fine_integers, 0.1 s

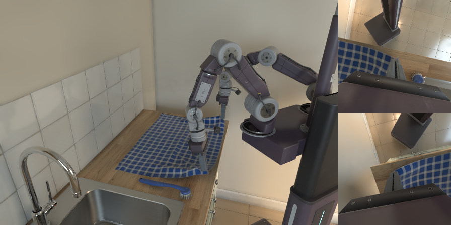R 469 44 73, 0 -1 -100, -71 70 -1, 2. L 97 433 76, -15 -15 -98, -70 71 0, 3. Camera -604 945 744, 81 -40 -43, -45 -89 -1
46863,4409,7276,12108,-28960,208,168,9730,43252,7612,11193,-27259,1193,257

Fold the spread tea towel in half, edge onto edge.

46647,3832,11107,12101,-28960,204,119,9147,42635,11343,11502,-28024,728,402
